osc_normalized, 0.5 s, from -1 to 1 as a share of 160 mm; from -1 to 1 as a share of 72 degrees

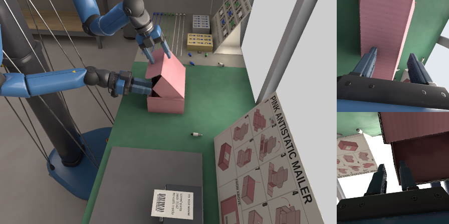R 441 -118 135, 97 4 -23, -4 100 0, 30. L 477 -1 204, 42 0 -91, 91 1 42, 66. Base. Camera 569 -814 731, -5 69 -72, 100 8 1

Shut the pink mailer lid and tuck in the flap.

[0.014, -0.113, -0.060, -0.011, 0.102, 0.075, 0.37, 0.000, 0.000, 0.000, 0.000, 0.000, 0.000, -0.40, 0.000, 0.000, 0.000]
